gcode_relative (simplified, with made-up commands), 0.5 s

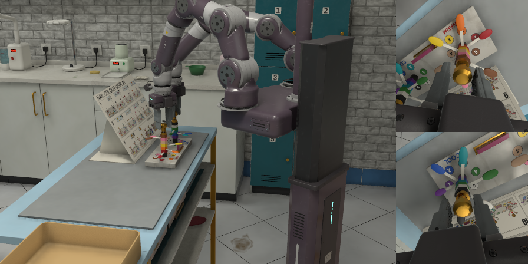R 502 31 160, 0 -1 -100, -23 97 -1, 35. L 418 178 161, 0 0 -100, 26 96 0, 35. Base. Camera -841 1406 698, 63 -71 -31, -75 -66 -1

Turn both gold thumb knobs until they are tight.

T1 G91 G1 X-0.3 Y-0.2 Z-0.8 A0.3 B-0.1 C-4.7 S19.7
T2 G91 G1 X-0.4 Y0.4 Z0.0 A0.0 B0.0 C-4.6 S20.7
